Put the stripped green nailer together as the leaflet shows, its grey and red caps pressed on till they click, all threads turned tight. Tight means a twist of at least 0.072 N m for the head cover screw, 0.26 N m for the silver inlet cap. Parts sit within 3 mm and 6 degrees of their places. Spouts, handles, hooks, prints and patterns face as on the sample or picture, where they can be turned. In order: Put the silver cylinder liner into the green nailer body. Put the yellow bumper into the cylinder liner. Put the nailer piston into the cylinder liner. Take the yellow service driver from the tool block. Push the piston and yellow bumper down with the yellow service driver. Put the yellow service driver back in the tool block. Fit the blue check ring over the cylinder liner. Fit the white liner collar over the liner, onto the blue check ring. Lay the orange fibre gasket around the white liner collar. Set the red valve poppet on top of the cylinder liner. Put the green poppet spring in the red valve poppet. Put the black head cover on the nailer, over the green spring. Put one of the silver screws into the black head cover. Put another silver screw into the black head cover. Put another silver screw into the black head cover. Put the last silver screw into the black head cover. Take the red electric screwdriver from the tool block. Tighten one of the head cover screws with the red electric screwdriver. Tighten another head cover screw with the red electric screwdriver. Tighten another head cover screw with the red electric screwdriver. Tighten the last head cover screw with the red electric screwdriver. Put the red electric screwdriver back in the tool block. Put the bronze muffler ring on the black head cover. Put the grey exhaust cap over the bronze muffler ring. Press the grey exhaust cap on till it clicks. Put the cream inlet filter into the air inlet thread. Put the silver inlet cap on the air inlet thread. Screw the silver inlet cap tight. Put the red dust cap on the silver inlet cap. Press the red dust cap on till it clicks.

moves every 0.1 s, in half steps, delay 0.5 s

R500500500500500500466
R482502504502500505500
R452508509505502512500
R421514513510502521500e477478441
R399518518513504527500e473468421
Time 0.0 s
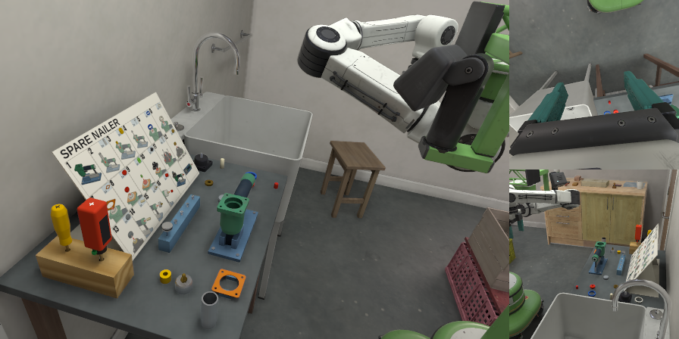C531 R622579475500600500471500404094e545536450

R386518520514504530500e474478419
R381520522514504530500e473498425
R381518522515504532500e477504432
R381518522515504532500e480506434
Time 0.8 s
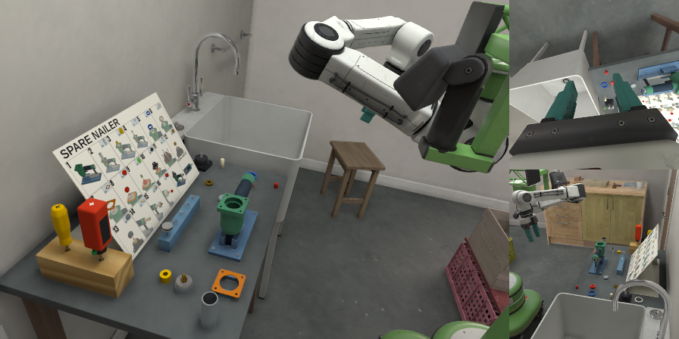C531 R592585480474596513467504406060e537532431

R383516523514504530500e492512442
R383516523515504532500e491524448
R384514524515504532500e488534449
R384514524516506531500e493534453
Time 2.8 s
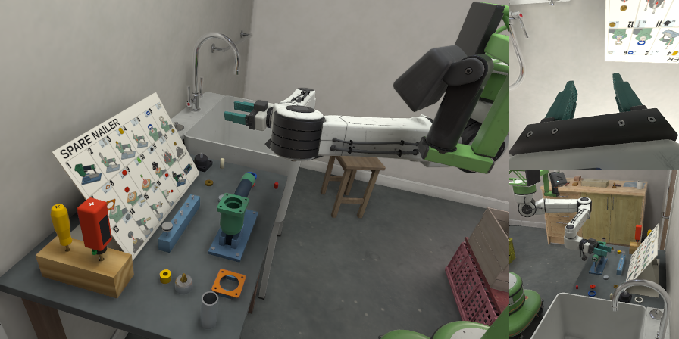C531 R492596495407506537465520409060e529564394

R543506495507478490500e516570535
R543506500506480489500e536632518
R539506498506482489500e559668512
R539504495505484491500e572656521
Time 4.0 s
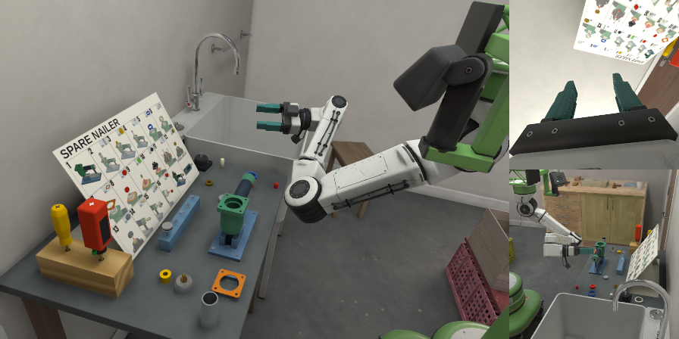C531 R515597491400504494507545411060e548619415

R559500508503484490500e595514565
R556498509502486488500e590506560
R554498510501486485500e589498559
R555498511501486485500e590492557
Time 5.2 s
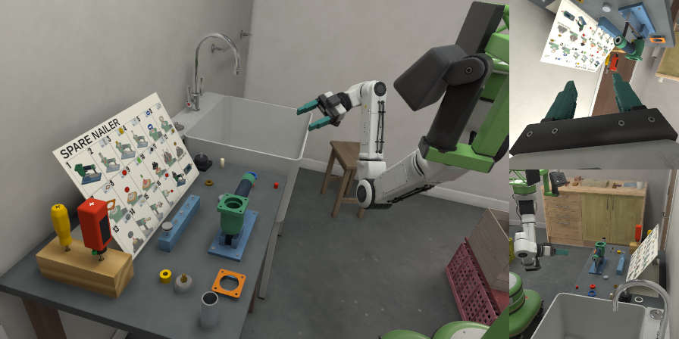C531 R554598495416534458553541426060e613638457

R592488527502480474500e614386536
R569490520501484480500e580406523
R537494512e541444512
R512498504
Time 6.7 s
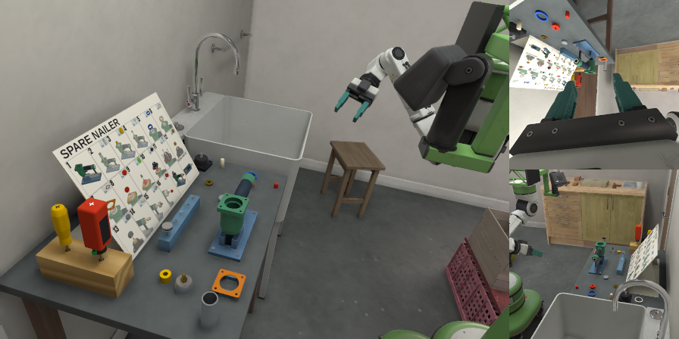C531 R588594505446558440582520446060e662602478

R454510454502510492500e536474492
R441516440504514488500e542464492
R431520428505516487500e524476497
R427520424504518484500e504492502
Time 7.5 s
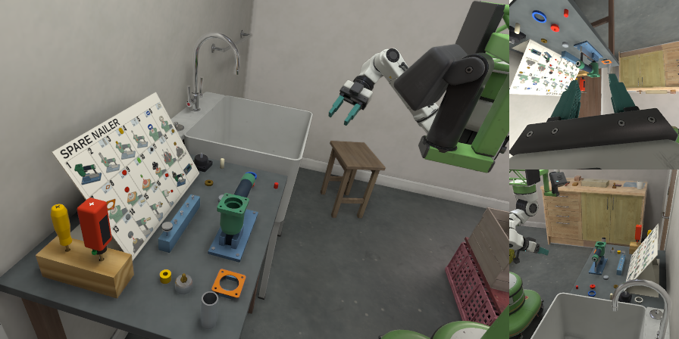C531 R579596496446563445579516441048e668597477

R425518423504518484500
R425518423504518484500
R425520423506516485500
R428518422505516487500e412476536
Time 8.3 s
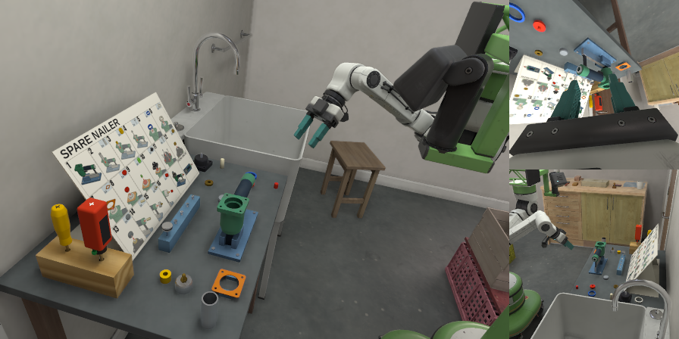C531 R549603466451578461566504425048e655593486

R446518409505518487500
R451518407503518486500e366478489
R457518404504518484500e364476480
R461518401504518484500e364476468
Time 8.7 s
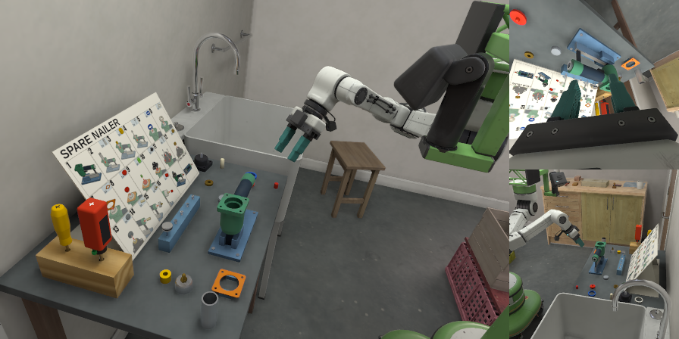C531 R532608447456585471555500417048e634588493

R461518401506518485500
R463518402506516485500
R462516399503516486500
R462518399503518486500
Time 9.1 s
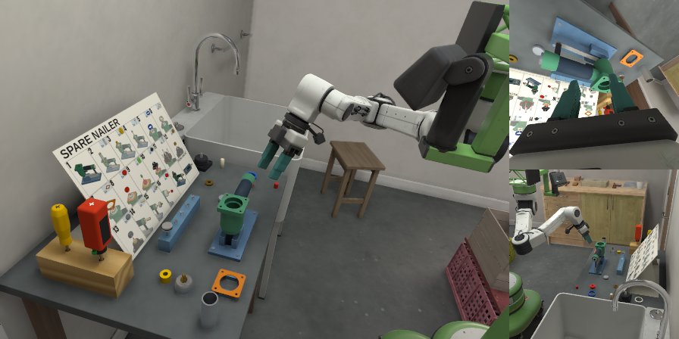C531 R520612428463590479544497410048e606584493

R464518400504518484500e390488412
R464516400506516485500e401488408
R464516400505516487500e411490402
R464518400503518486500e419492395
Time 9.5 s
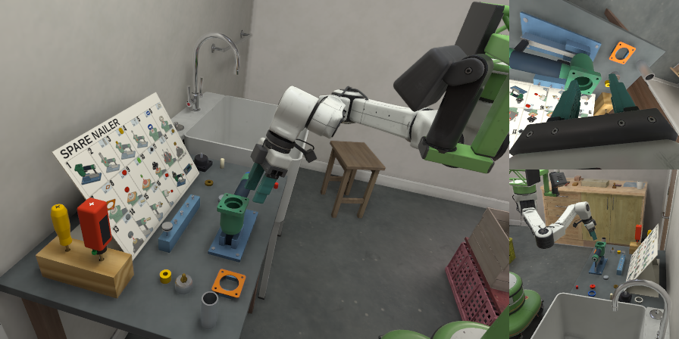C531 R512616408472595487532496405048e577579484

R464520400504518484500e429494394
R465526403505518482500e438498389
R471538413504518484500e452506397
R478548430503516486500
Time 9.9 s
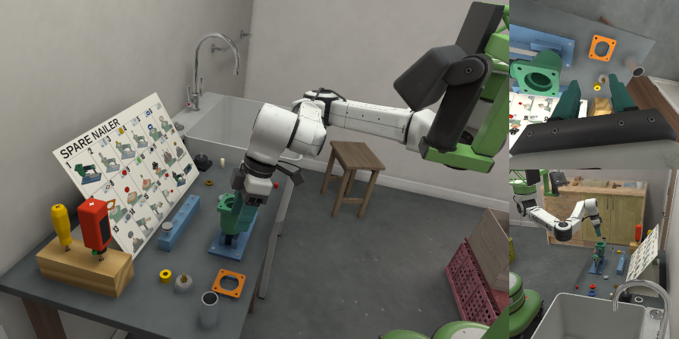C531 R505620389480598492520496402048e554577466

R487550460502512492500
R496542487502506496500
R500522500
hold
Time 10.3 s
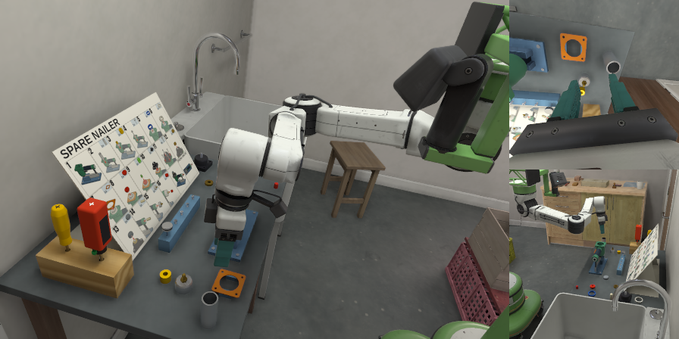C531 R496625366493600498506498400048e538576444

hold
hold
hold
hold
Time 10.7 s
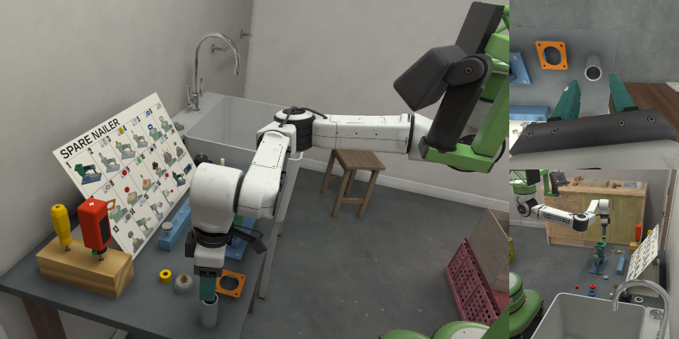C531 R493634356500600500497500400048e534580431

hold
R502498501
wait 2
R500500500
hold
R500506500
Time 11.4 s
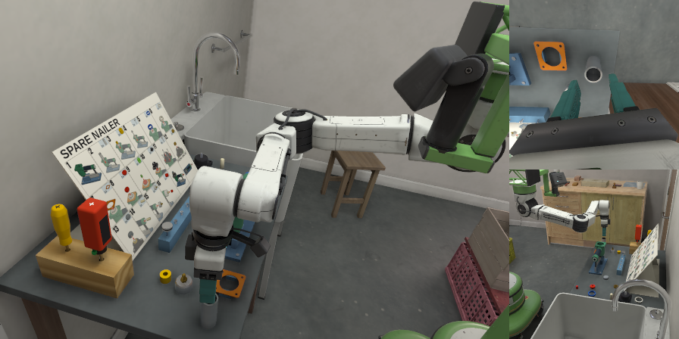C531 R493635356500600500497500400048e534581431

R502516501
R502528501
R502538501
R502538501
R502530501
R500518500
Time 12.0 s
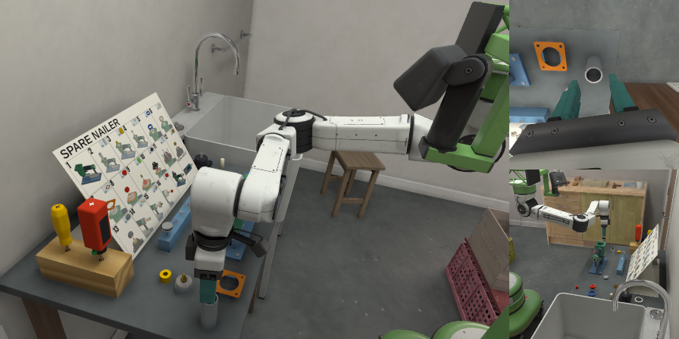C531 R493636356500600500497500400048e534581432

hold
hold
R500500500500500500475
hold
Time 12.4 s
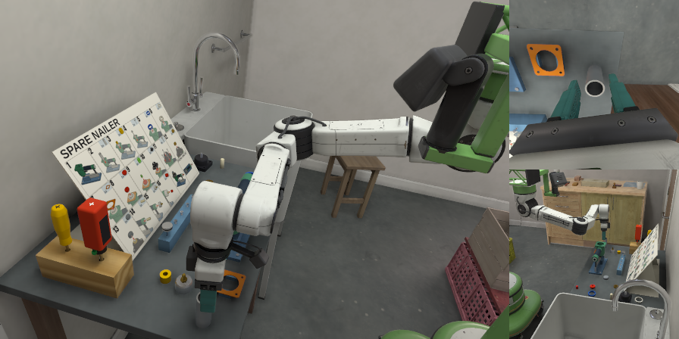C531 R493643356500600500497500400048e535585431

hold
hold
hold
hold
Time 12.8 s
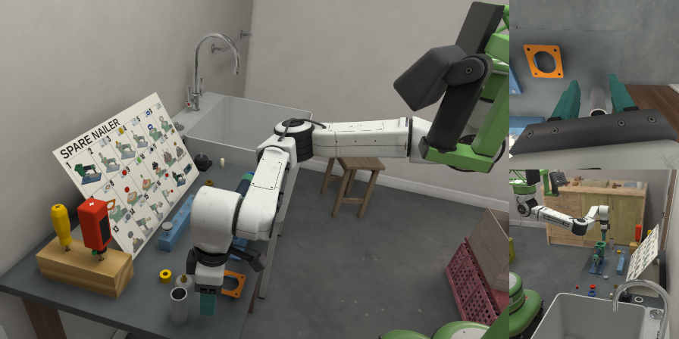C531 R494645356500600500497500400048e536587431

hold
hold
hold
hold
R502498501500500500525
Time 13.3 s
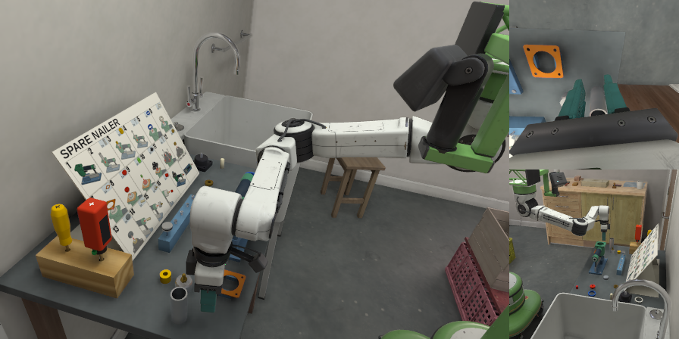C531 R493645356500600500497500400028e536587431

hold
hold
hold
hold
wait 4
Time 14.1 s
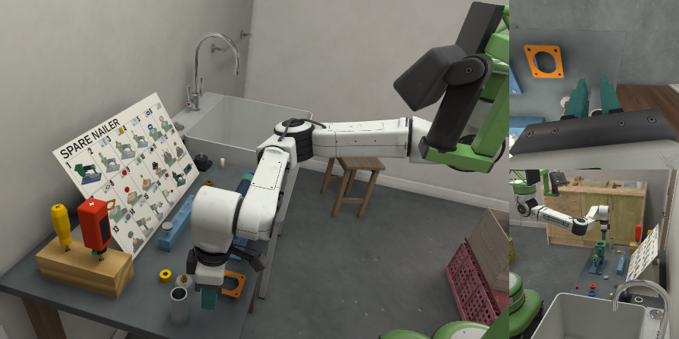C531 R494645356500600500497500400023e536587431

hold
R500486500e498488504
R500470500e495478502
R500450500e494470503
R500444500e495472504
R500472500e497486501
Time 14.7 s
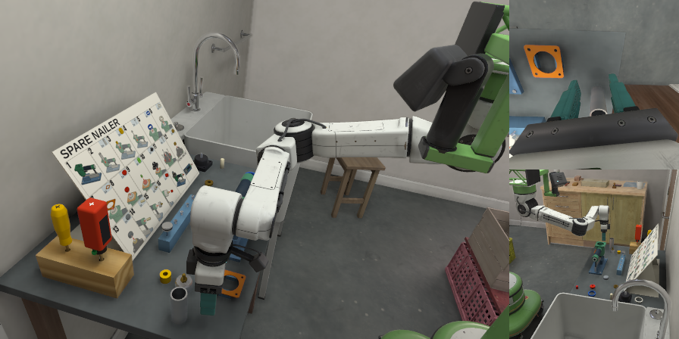C531 R494645356500600500497500400048e536587431

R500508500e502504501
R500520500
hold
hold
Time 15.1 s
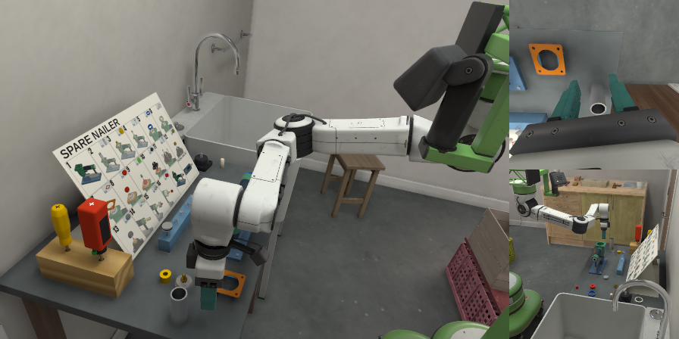C531 R494640356500600500497500400048e535583432

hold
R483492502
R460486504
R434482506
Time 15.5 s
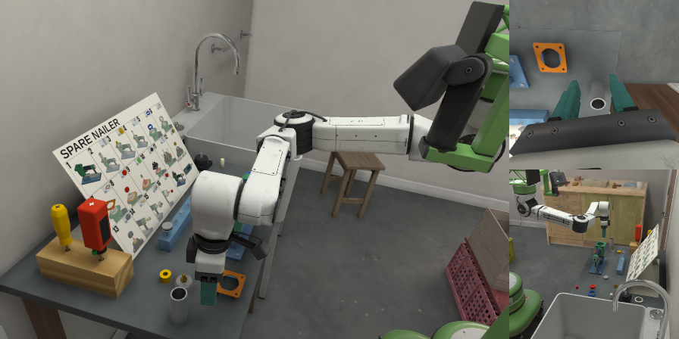C531 R493638356500600500497500400048e535582432

R422484507
R442502504
R472520501e497500485
R493520501
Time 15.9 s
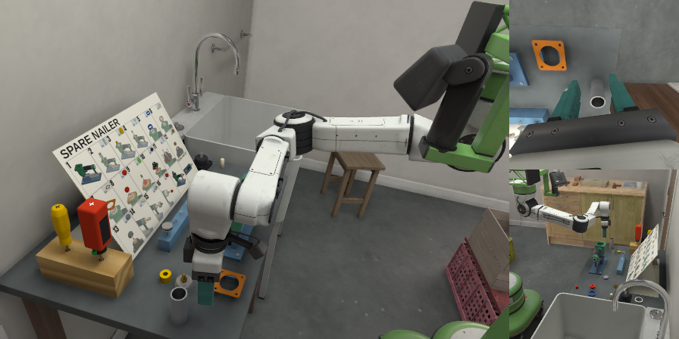C531 R492638357500600500497500400048e534582431

hold
hold
hold
hold
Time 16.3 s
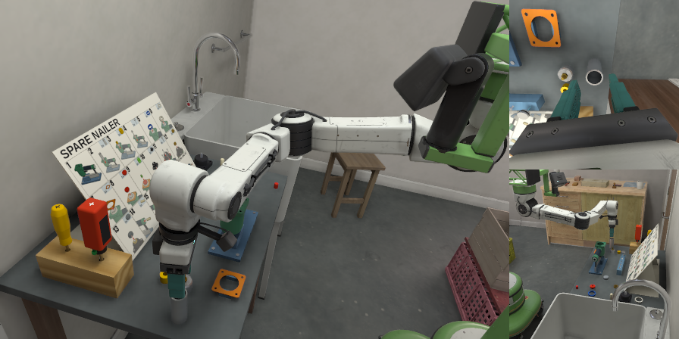C531 R478636358500600500497500400048e532579425

R500516500
R500530500500498500500
R500536500
R500528500
R500518500
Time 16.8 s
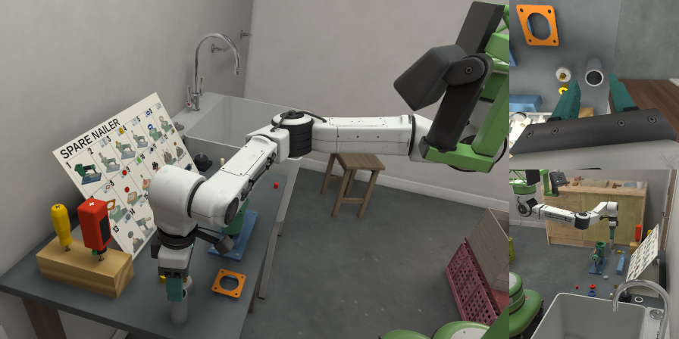C531 R478638358500600500497500400048e532579424

hold
R500498500
R500498500500500500475
hold
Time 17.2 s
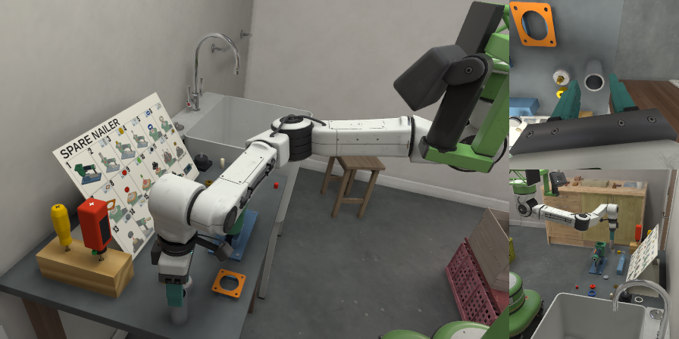C531 R478643358500600500497500400048e533582424

hold
hold
hold
hold
hold
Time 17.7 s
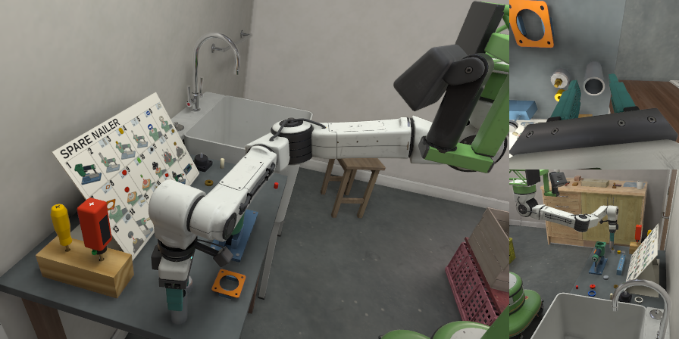C531 R478645358500600500498500400048e533583423

hold
R502492501
R502482501
R501460503
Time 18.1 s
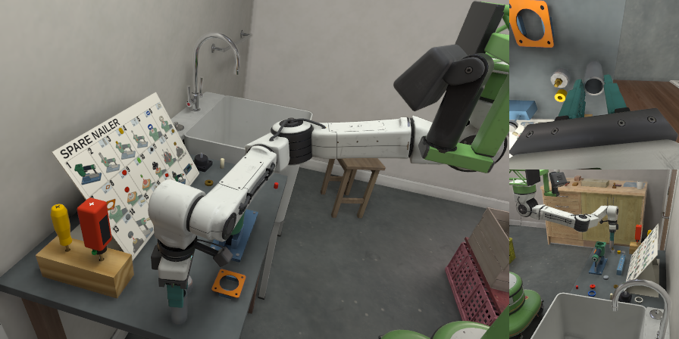C531 R477645358500600500498500400033e533583423

R503438506e498464517
R510418521e499456529
R515408537e506452546
R523414557
R530424569
R533438580
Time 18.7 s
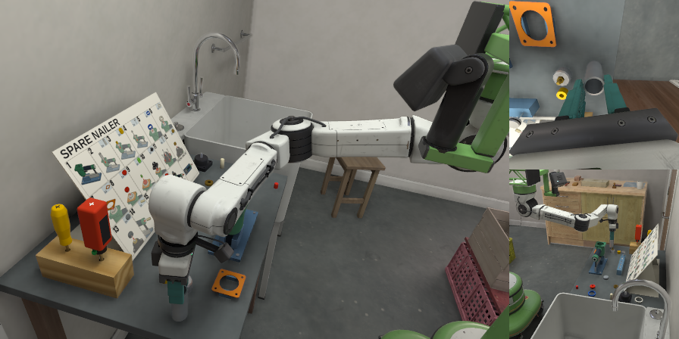C531 R478642358500600500497500400033e533582424

R535448585e535480581
R537454589e543462587
R538454592e545444586
R538454592
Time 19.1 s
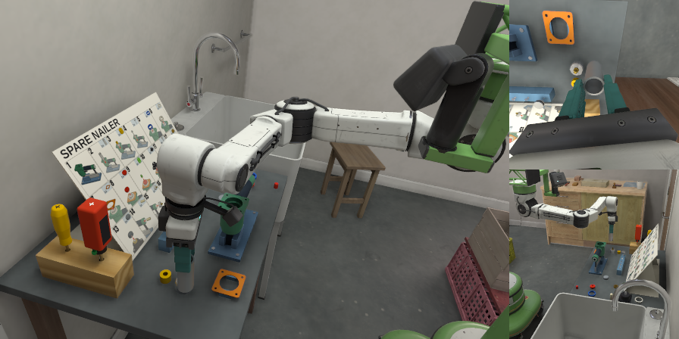C531 R481624365500600500498500400033e533573433

R538456592e553466572
R538458592e562446572
R538468592e567452571
R532494577e557484556
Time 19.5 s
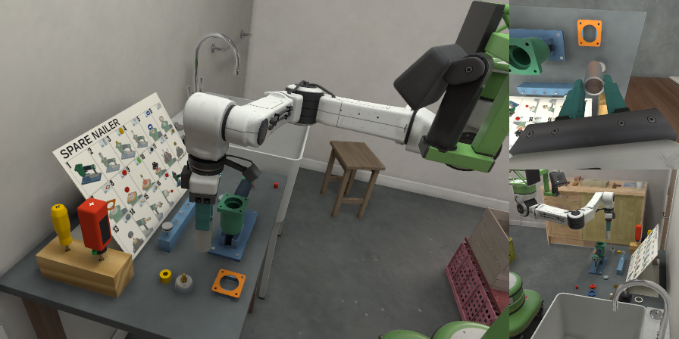C531 R488613382500600500498500400033e540567450

R524524558e541514539
R513536531e526520524
R505532512
R500518500
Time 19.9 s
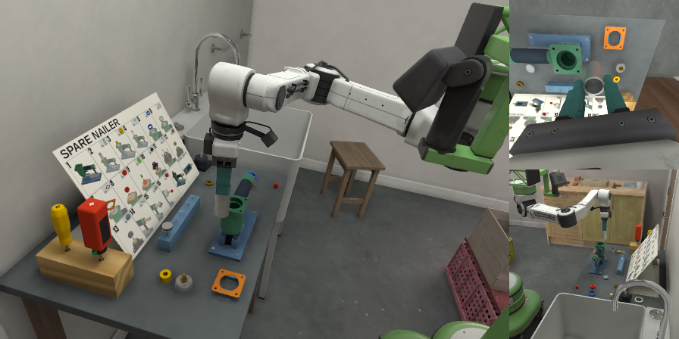C531 R495605399500600500498500400033e552557466

hold
R500500500
hold
hold
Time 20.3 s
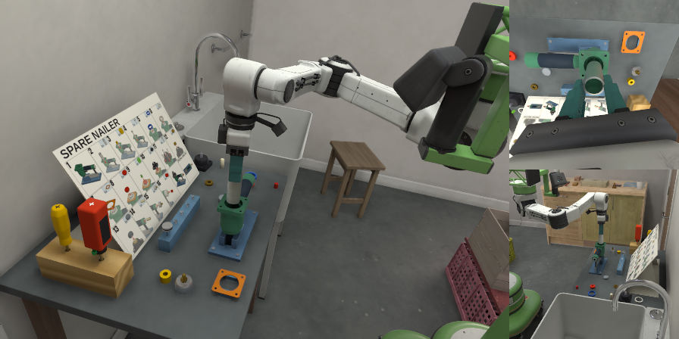C531 R501606414500600500498500400033e561557475

R501502498
R502506496
R502510496
R503510499
R502506501
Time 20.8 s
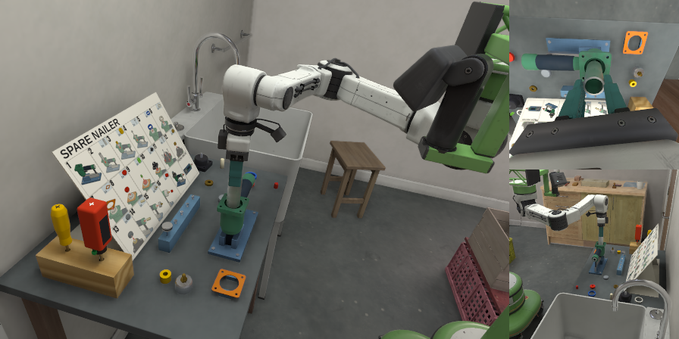C531 R501609414500600500498500400033e561558475

hold
R500502500
hold
hold
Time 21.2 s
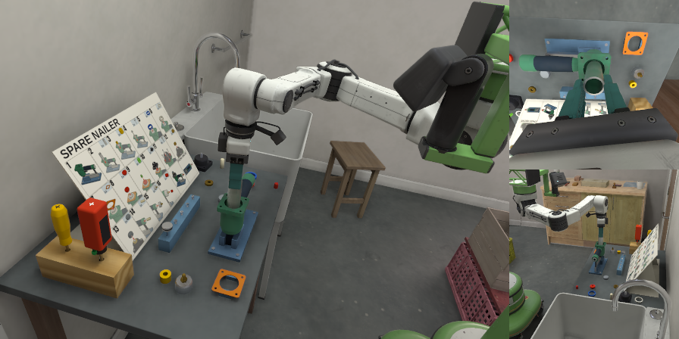C531 R501611414500600500498500400033e561559475

R500514500
R500528500
R500540500
R502550501
R503554499
R503556499
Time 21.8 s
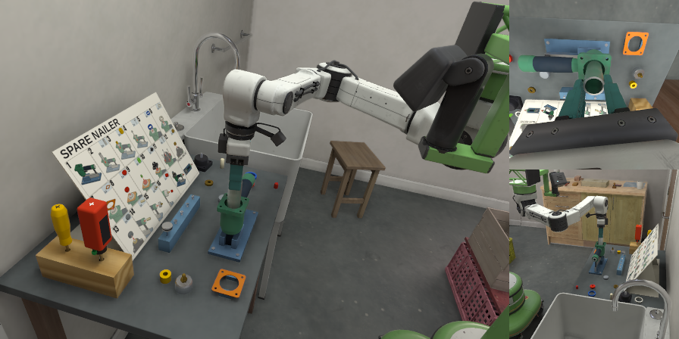C531 R501611414500600500498500400033e561560475

R503554499
R502548501
R502536501
hold
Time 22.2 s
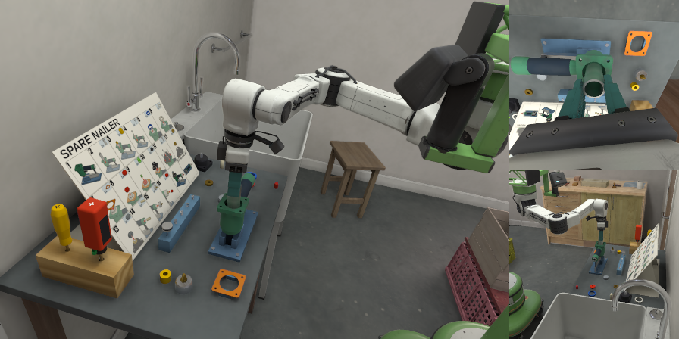C531 R501617414500600500497500400033e561563475

hold
hold
R503506499e500498500
R503500499500500500510e498490499
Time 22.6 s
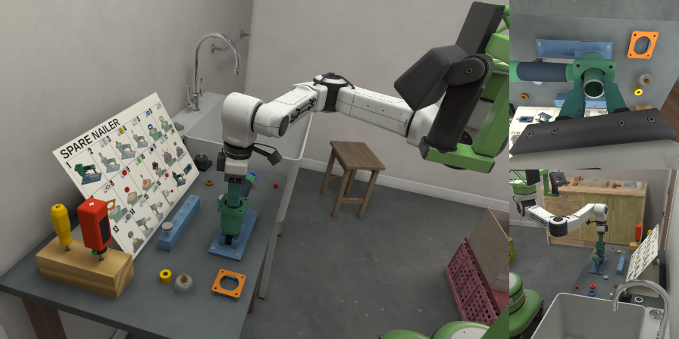C531 R501624414500600500498500400033e562568475

R503498499e498490499
Re500500500
hold
R500496500
R500482500
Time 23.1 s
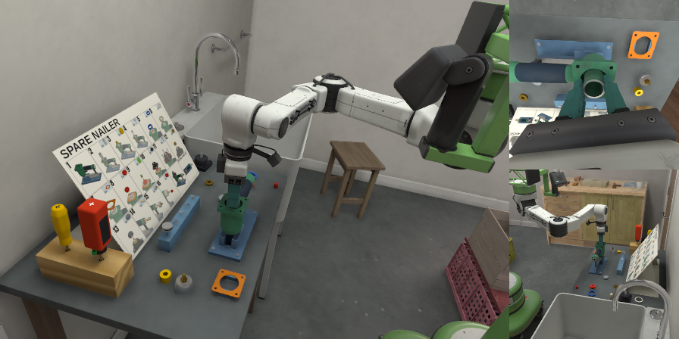C531 R501625414500600500498500400033e562568475

R502468501
R502474501
hold
hold
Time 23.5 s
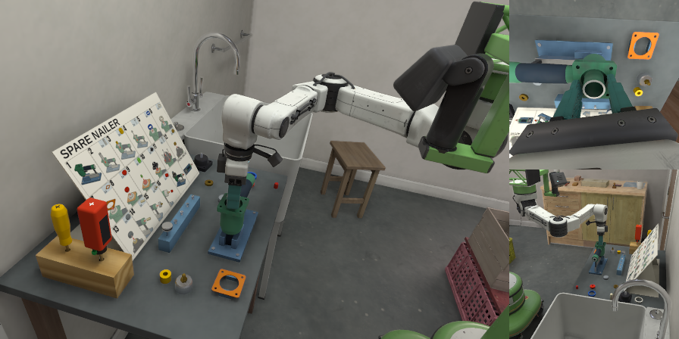C531 R501624414500600500498500400043e562568475

R500500500500500500471
hold
hold
hold
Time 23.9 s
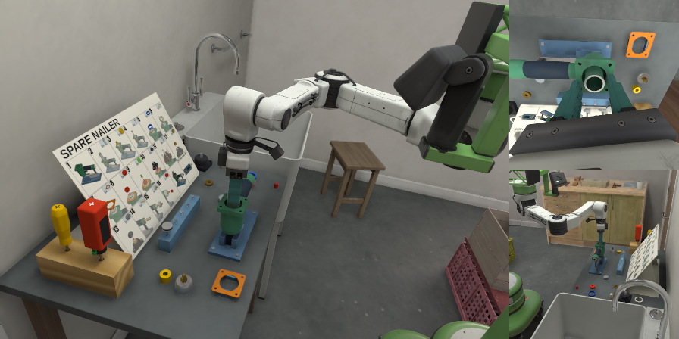C531 R502620414500600500498500400043e562565476

hold
hold
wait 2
R500500500
R500512500
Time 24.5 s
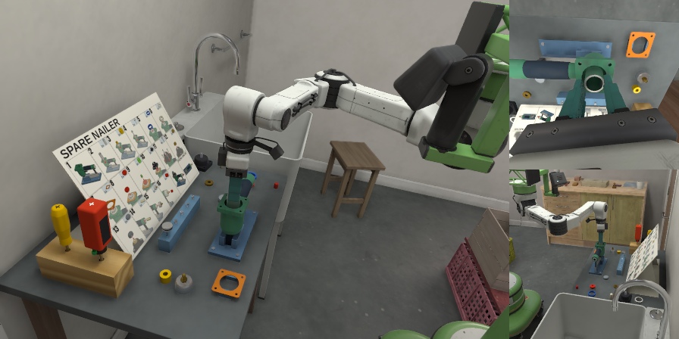C531 R501620414500600500498500400032e562565476

R500524500
R501532498
R500540500
R500534500
hold
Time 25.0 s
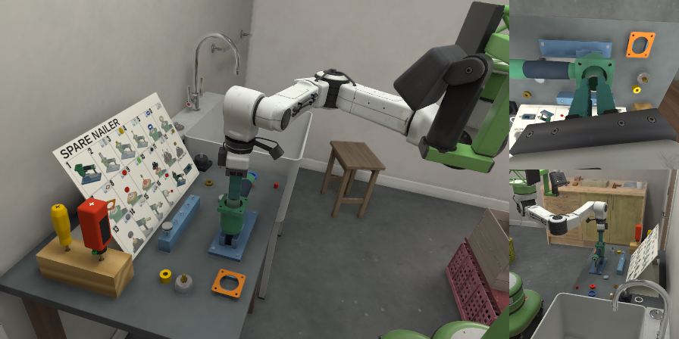C531 R501620414500600500498500400014e562565476

hold
R500512500
R500498500e498490499
R500476500
